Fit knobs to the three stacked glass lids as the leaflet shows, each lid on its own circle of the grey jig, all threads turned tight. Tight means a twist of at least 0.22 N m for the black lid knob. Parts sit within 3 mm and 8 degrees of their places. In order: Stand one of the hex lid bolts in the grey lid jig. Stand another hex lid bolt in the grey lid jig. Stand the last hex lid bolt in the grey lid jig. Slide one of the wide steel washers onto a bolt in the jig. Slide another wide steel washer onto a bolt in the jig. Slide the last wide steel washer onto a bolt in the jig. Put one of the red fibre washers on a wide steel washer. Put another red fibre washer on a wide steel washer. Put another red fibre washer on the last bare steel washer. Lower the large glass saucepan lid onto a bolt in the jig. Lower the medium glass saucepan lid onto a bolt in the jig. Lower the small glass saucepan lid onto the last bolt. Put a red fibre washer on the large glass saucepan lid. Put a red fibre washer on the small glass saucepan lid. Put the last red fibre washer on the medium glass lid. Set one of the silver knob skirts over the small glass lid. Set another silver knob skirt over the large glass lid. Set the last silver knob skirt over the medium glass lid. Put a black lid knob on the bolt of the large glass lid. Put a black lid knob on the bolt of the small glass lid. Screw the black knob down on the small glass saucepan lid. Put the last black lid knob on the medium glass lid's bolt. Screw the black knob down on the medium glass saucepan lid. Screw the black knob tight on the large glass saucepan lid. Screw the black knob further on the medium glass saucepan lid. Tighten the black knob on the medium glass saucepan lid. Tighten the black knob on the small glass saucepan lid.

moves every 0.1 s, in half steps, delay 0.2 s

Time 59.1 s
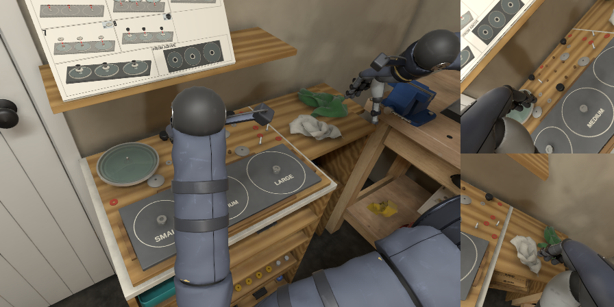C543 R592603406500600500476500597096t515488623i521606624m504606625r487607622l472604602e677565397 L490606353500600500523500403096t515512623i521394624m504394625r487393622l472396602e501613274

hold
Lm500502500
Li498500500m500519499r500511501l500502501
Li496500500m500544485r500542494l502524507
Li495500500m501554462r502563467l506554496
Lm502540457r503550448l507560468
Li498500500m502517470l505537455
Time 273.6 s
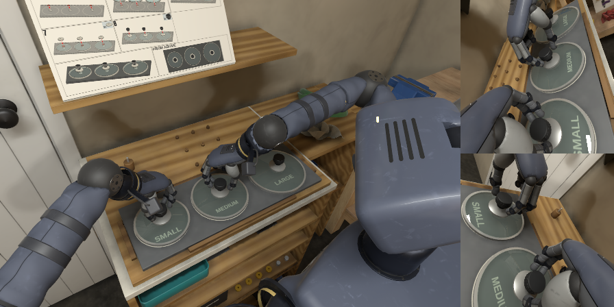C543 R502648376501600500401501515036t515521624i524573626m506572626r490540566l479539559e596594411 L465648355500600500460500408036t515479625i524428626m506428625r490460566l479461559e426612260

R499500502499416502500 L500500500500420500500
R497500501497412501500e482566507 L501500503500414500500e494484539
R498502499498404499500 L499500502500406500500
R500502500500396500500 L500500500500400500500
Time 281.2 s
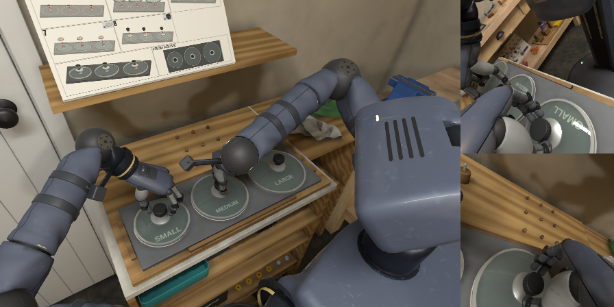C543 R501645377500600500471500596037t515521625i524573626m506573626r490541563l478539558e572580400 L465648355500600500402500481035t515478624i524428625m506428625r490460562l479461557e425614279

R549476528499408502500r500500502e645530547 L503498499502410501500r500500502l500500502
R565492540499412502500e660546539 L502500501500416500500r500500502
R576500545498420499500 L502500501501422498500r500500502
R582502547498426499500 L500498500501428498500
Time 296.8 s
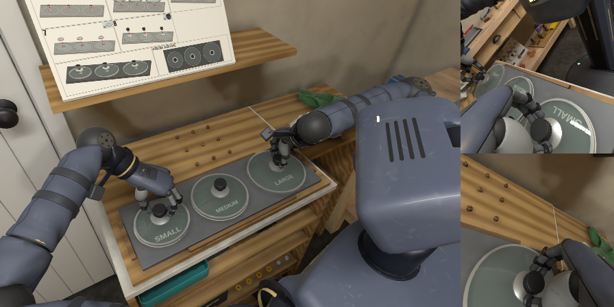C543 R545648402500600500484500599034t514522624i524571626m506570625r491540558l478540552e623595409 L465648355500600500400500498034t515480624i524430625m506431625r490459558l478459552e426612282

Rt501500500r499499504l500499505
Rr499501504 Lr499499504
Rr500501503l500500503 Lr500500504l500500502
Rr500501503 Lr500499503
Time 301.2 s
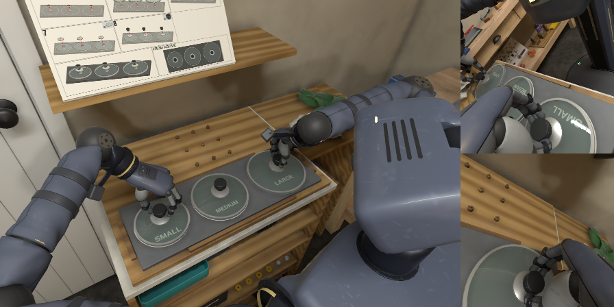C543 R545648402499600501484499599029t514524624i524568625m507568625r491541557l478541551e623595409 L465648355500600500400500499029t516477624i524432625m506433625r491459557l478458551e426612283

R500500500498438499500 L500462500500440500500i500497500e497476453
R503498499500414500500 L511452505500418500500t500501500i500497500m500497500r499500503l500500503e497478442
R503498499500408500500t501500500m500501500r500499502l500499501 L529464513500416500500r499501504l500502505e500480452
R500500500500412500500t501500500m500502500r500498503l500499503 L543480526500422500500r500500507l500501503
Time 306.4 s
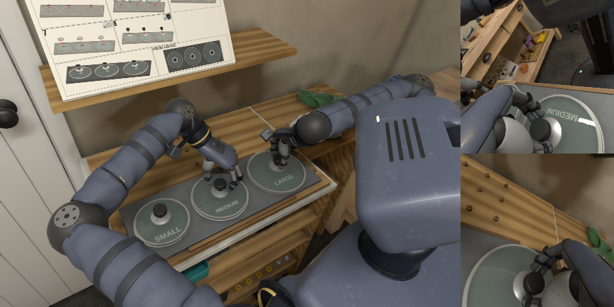C543 R545648402500600500484500599036t515521625i524573626m506573625r490540566l478539559e623593409 L502648377500600500403500523036t516479625i524428626m506427625r490460565l479462558e440613319

R500500500498436499500 L500500500500428500500
R501500498498406499500 L499498497500398500500
R502498496500396500500e601538464 L502498496500394500500e460468427
R503498499501400503500 L501498498500398500500t499500500
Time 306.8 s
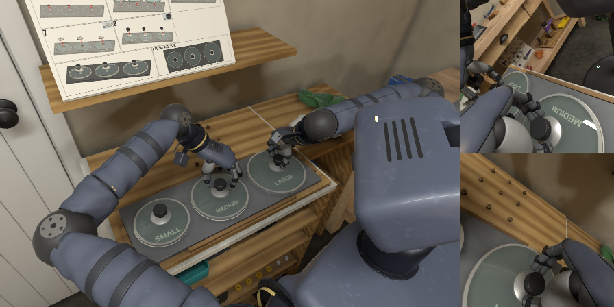C543 R544648402501600499447501585036t515521625i524573626m506573625r490540566l479539560e635597406 L501648377500600500402499479036t516479625i524428626m506427625r490460566l479461559e435612310

R501500503500408504500 L500498500503404499500
R499500502499414502500 L500500500503410499500
R499498502499418502500 L500500500501412498500
R499500502499422502500e500504500 L500500500500410500500
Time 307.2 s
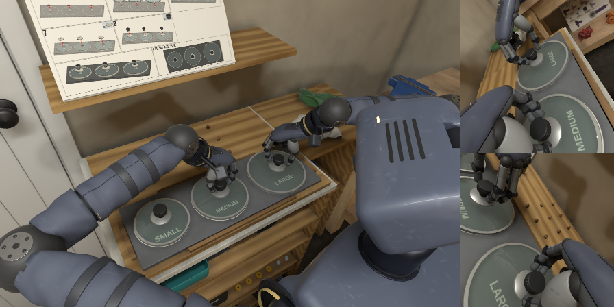C543 R545648402501600500405501531036t515521625i524573626m506573625r490540566l479539560e648603400 L502648376499600500440500420036t515479625i524428626m506427625r490460566l479461559e431603300

R499500502499422502500 L502498501500406500500e519476537
R500500500499418502500 L502498501500400500500
R500500500500408500500 L500500500500392500500
R500500500500400500500 L499502502500386500500e564466592
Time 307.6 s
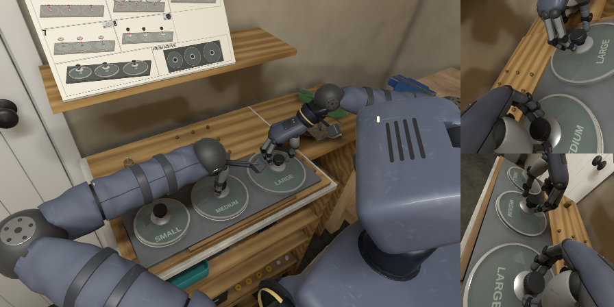C543 R545648402500600500404500473036t515521625i524573626m506573625r490540566l479539560e645604402 L502648376500600500505500400036t515479625i524428626m506427625r490460566l479461559e435597307

R500500500500396500500 L501500503499384502500
R498500499500406500500t500505500i500494500m500495500 L500498500499398502500t500494500i500506500m500505500e576450575
R498500499500446500500 L501498498499440502500
R500500500500482500500t500505500i500494500m500495500 Lt500494500i500506500m500505500
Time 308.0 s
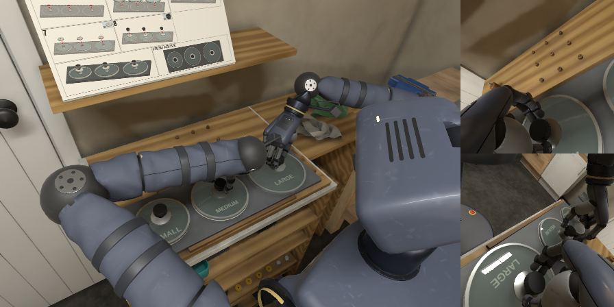C543 R545648402500600500446500416034t515522625i524571626m506571625r490540566l479539560e631606409 L502648377501600501575500434034t515478625i524429626m506429625r490460566l479461559e448590324

Rt500499500i500499500m500495500 Lt501499500i499502500m500505500
Rt500502500i500498500m500499500 Lt501495499i499503499m500502499
R500500500t500507498i499496499m500499499r500500499l500500499 Lt501490497i499505498m500503498r500500498l500500499
R500500500500514500500t500511498i499495499m500498499r500500497l500500497 L500502500498514499500t501485496i499507498m500504498r500500497l500500497
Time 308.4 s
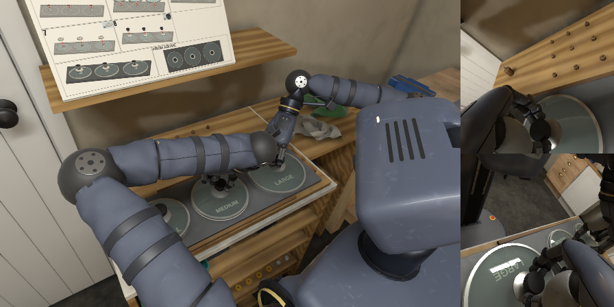C543 R545648402500600500453500412029t515523625i524568626m506567626r490540566l479539560e629606409 L501648376500600501581500441028t515476625i524433626m506432626r490460566l479461559e451588325

R500500500500552500500m500497499 L500500500498556499500m500505498r500500497e463504460
R500500500501586498500t501509498i499495498m500495498r500500497l501500497 L501500498500596500500t500488497r500500497l501500497
R501500498500600500500t502509498i499494498r500500497l501501497e577490464 L499500497500612500500r500500497
R500500500502600501500t503511497m500494498r500500497 L499500497500612500500r500500497l501499498
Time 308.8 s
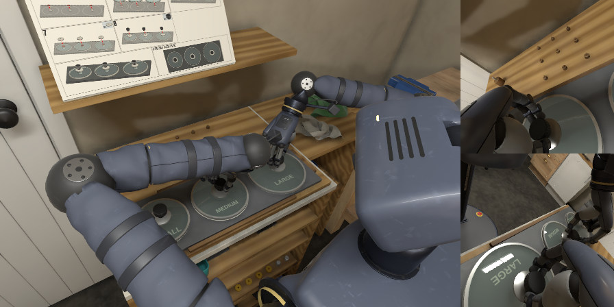C543 R545648402500600500432500427026t514526624i524567626m506568625r490540563l479539557e633606408 L502648377500600499562499421026t515474624i524433626m506432625r490460563l479461557e447588322

R500498500501590503500t503512497i499494499r500500497l500500498 L500500500501606498500r500500497l500500498e452532422
R500498500499580502500r500500497l500500498 L500500500501598498500e467516437
R500498500500574500500l500500498 L500500500503590499500r500499497l500500498
R500498500500574500500m499494498r500501498l500501498 L498500499501584498500
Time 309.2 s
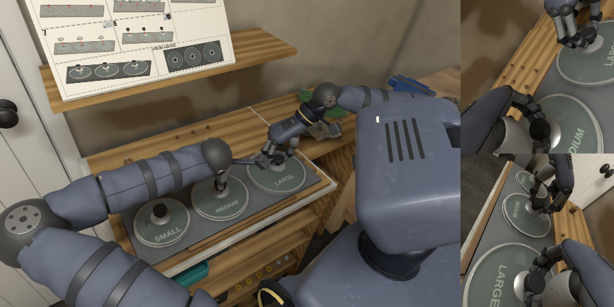C543 R545648402500600500400500494026t515526624i524567625m507567625r491540559l479540554e648604400 L502648376500600499479499402026t515474624i524433626m506432625r490460559l479460554e433595302

R500500500500576500500 L497500501501582498500
R500500500500578500500 L499500502501582498500r499499499l500499499
R500500500500584500500i499493498r499501499l500501499e461472518 L499500502500586500500
R500500500500592500500 L500500500500594500500
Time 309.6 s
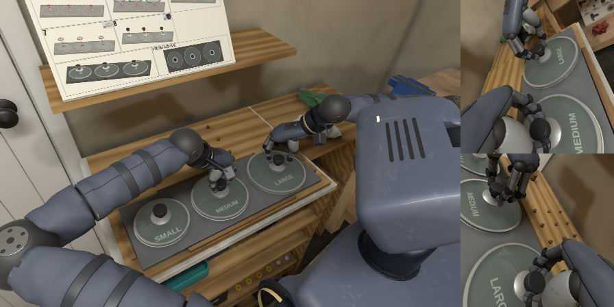C543 R545648402500600500412500547026t515526624i524567626m506567625r491541557l479541552e647602400 L502648376500600500427500432026t515474624i524433626m506432625r490459557l479460552e431602301

R500500500500598500500 L500500500498604499500t499488497r500499499l500499499
R500500500500604500500r500502499e393458533 L500500500498612499500
R500498500500586500500t501506499i500496499m500497499r500501500 L502500501498594499500t499493498i500504499m500503499
R500498500501548498500t500501500i500499500m500499500r500499500 L502500501498552499500t500499500i500501500m500501500r500501501l500501501
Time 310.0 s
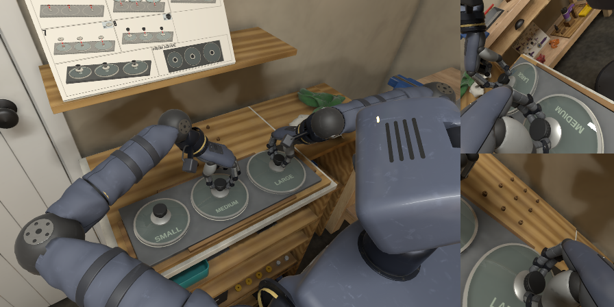C543 R545648402499600500464500593026t515526624i524566625m506567625r490542556l478542551e630594407 L502648376500600500400500500026t515474624i524433626m506432625r490458556l478458551e437610314

R500498500501496498500t500499500i500502500m500502500 L500500500499496502500t500501500i500499500m500499500
R500500500499442497500t501498500i500503500m500503500 L500500500499436502500t500502500i500497500m500497500
R501500498498408499500t500497500i500504500m500504500e600534472 L501500498499400502500t500503500i500496500m500496500e458478427
R501500498500396500500i500504500 L501498498500392500500t500503500m500497500
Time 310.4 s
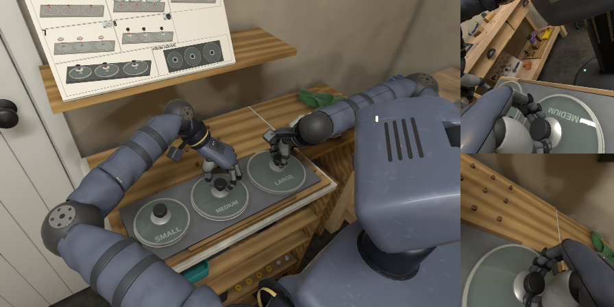C543 R545648402500600500465500594030t516523625i524568625m506569625r490541556l478542551e629594407 L502648377500600500400500501030t515476625i524431626m506431625r490459557l478459552e437611314

R503500499499400502500i500503500m500502500r500500501l500500501 L501498498501398498500
R502500501499408502500r500498503l500499504 L501500498501406498500i499499500r500500502l501501502
R499498502499416502500m500501500r500499505l500499503 L500500500500412500500r500501506l501501504e495450472
R497500501499422502500l501498505 L500498500500416500500l500501503
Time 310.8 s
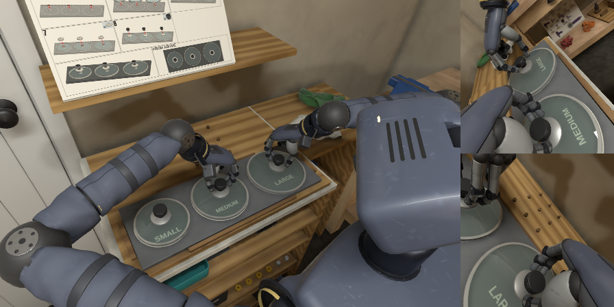C543 R545648402501600500412501548036t515521625i524572625m506572625r490540558l478541552e646601401 L502648376500600500426499433036t515479625i524428626m506428625r490459558l478460552e431604301

R500500500499424502500r500500503l500500503 L501498498500416500500r500500503l500500502
R500500500499424502500r500501504l500500503e493506506 L501500498500412500500r500500502l500500502e516480527
R499500502499424502500l500500502 L502500501502406501500r500500502
R499500502500416500500r500500502 L501500503500398500500r500500502
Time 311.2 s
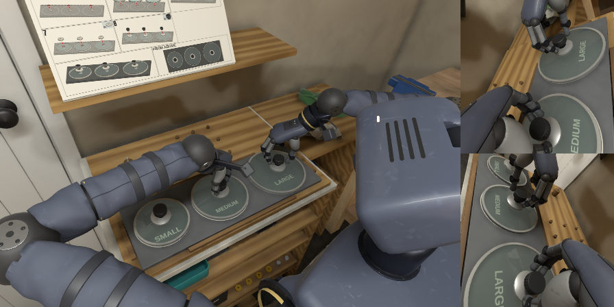C543 R545648402501600500400501493036t515521625i524572625m506572625r490540563l478540557e647604400 L502648376500600499480499402036t515479625i523428626m506428625r490460563l478461556e433596302

R500500500500404500500r500500502 L499498502500388500500r500500502l500500502e556458582
R500500500500396500500l501500501 L499500502500384500500
R500500500500396500500t500503500i500497500m500498500l501499501e417502535 L500500500499386502500t500497500i500504500m500502500l501500502
R498500499498430499500t500506500i500495500m500495500 L500500500499422502500t500494500i500506500m500505500
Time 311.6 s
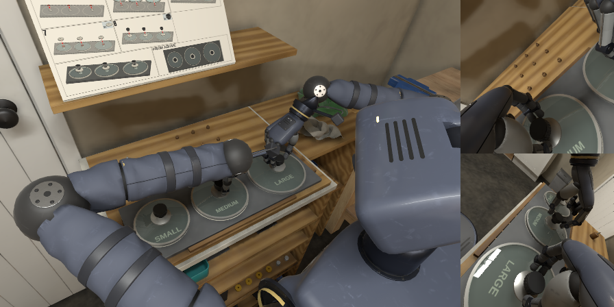C543 R545648402500600501427501431036t515521625i524572625m506572625r490540566l478540559e637605406 L502648376501600500556500417036t515479625i523428626m506428625r490460566l478461558e444589318

R498500499498472499500i500495500 L501500498499468502500i500506500
R501500498500494500500t500505500i500494500m500495500 Lt500500499i500506500m500505500
Rt500500499i500494500m500495500 L501500498497498501500t500499500i500502500m500501500
Rt500504499i499499499m500499499 Lt500494499i500503499m500502499
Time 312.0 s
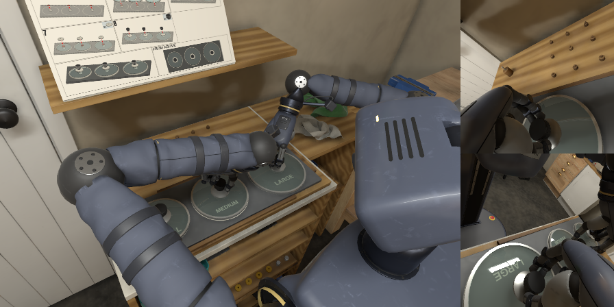C543 R545648402500600499452500412028t515525625i524567626m506568626r490540566l479539559e629606409 L502648376500600501581500441029t515476625i524433626m506432625r490460566l479461559e450588325

R499500502500504500500t501509498i499498499m500498499r500500499l500500499 L500500500498504499500t501488498i500504499m500502499r500500497l500500498
R499500502502536501500t501514497i499497498m500497498r500500497l500500497 L500500500500540500500t501486497i499506498m500504498
R500500500503576499500t501513497i499494499m500495498l501500497e563494476 L500500500500582500500r500500497l501500497e446510439
R501498498501598498500r500500497 L499500497500608500500i499508498m500505499r500500497
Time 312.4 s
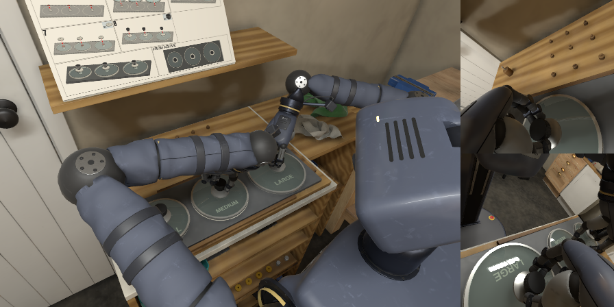C543 R544648402500600500444500417026t515526624i524567625m506568625r490540565l479539558e632606408 L502648377500600500574500432027t515475624i524433626m506433625r490460564l479461558e449588324

R501498498500600500500m500494498r500500497l501501497 L499500497500616500500r500500497l501500498e431532408
R500500500499592502500 L498500499501610498500r500500497l500500498
R500500500501582503500t502511498i499494498r500500497l500500498 L500500500501598498500e462524433
R500498500500576500500r500500497l500500498 L500500500501590498500r500499497l500500498
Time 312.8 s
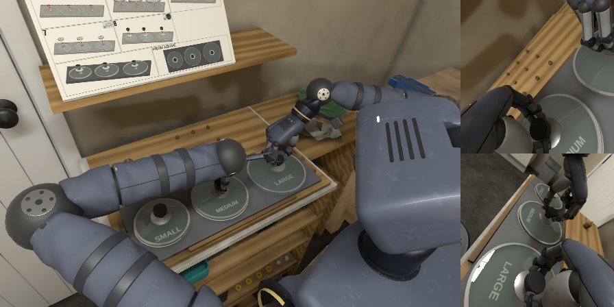C543 R545648402501600500404501473026t514526624i524567626m506568625r490540561l479540554e645604402 L502648376500600499503499400026t515474624i524434626m506433625r490460560l479460555e435594306

R500498500500574500500e511484490 L500500500501586498500e483520470
R499500502500576500500 L499500502501584498500l500499498
R500500500500578500500t503512497r500501498l500501499 L499500502501582498500
R500500500500582500500 L500500500501584498500r499499499
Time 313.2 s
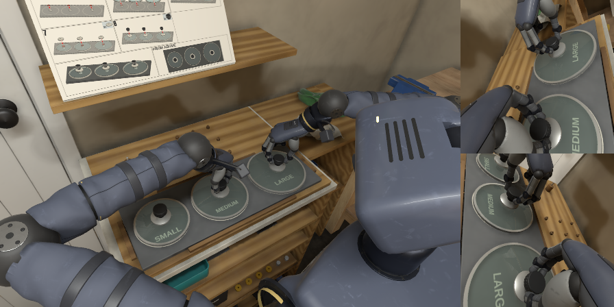C543 R545648402500600500402500522026t514526624i524567625m506568625r490540559l479540553e648602399 L502648376500600499449499414026t515475624i524434626m506433625r491460558l479460553e432597300

R500500500500588500500 L500500500500592500500
R500500500500596500500r499501499l500501499e425460530 L500500500500600500500l500499499
R500500500500602500500 L500502500500608500500r500499499
R499498502501598498500t501508498i499495499m500496499 L500500500500606500500t500490498i499506499m500503499
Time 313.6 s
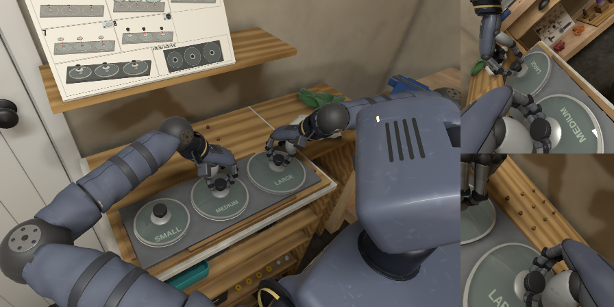C543 R545648402500600499440500580026t515526624i524567625m506568625r490541557l479541551e638596404 L502648376500600500404500471026t515475624i524434626m506433625r490459557l478459552e434608308

R499498502501564498500t500503500i500498500m500499500r501500500 L500500500500570500500t500497500i500502500m500501500
R500498500501526498500t500499500i500501500m500501500l500499501 L502500501500528500500t500501500i500499500m500499500r500501501l500501501
Rt501499500i500503500m500503500 Lt500502500i500498500m500498500
Rt501498500i500504500m500504500 Lt499503500i500497500m500496500
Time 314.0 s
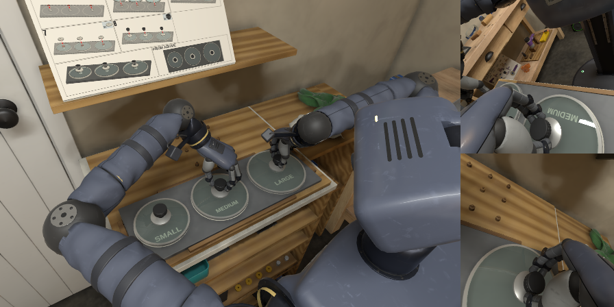C543 R545648402500600500484500599028t514525625i524567626m506568625r491541557l478541551e623591408 L502648377501600500403501522028t516476625i524433626m506433626r490458556l478459552e440611319

Rt500497500i500504500m500504500 Lt500503500i500496500m500495500
Rm500502500 Lt500503500
Rr499500503l501499502 Lt500501500i500497500r500500503l501500502
Rr499499504l501499504 L498500499l500500503
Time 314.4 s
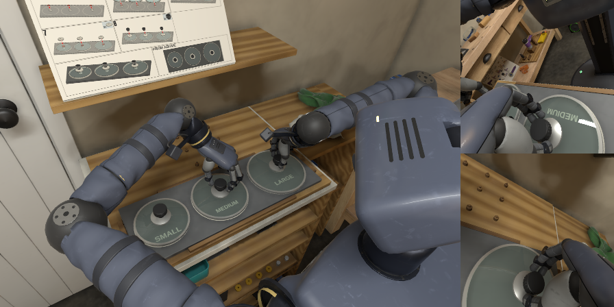C543 R545648402500600500484500599035t515522625i524572625m506572625r491541557l478540552e623591408 L502648377500600500403500523036t516479625i524429626m507428625r490459557l478459552e440611319

R500500500500492500500l500499503 L498500499500492500500l500501503
R500502500500456500500r500499505l500500505e551510488 L500500500500452500500r500499504l500500502
R501502498500418500500l500500504 L500500500502410501500i500500499r500500504
R502498496500400500500r500500504 L501498498502394501500r500499503l501500502e460472423
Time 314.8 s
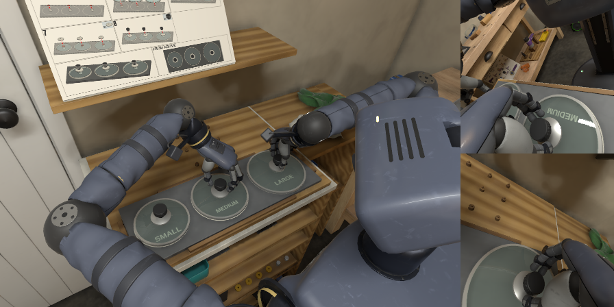C543 R545648402500600500478500598036t515521625i524572625m506572625r490540561l478539555e624591408 L502648377500600500401500516037t516480625i524427626m507427625r490459560l478460555e440611318

R503498499499398502500 L501496498500394500500r500500502
R501500503499406502500r500500502 L500498500501402498500l500500502
R499500502499414502500 L500500500503410499500r500501501e492452464
R498500499499418502500 L500500500503416499500r500501501l500500501
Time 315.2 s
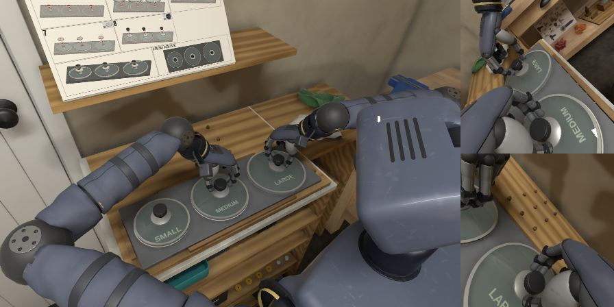C543 R545648402501600500415501553036t515521625i524572625m506572625r490540565l478539559e645600401 L502648376499600499422499437037t516480625i524427625m507427625r490459565l479460558e432604302

R500498500499424502500 L501498498501416498500
R502500501499426502500 L501498498500414500500
R499500502499424502500e484504511 L502498501500410500500e520476538
R499502502500418500500 L501500503500402500500l500501501
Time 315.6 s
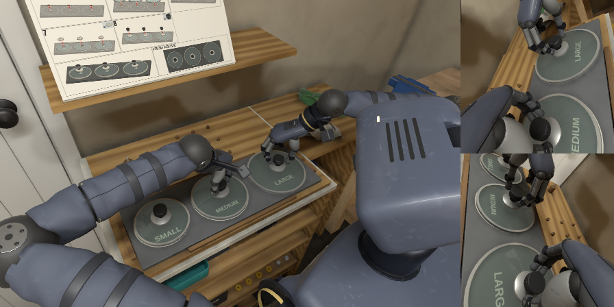C543 R545648402501600500400501499036t515521625i524572625m506572625r490540566l478539559e648603400 L502648376500600500473500404037t516480625i524427625m507427625r490460566l478460559e433595301

R499500502500408500500 L499500502500392500500
R500500500500400500500 L500500500500386500500l501501501e565464590
R500500500499394502500 L500500500500382500500
R498500499499412502500t500506500i499495500m500495500 L500500500499404502500t499493500i499504500m500505500
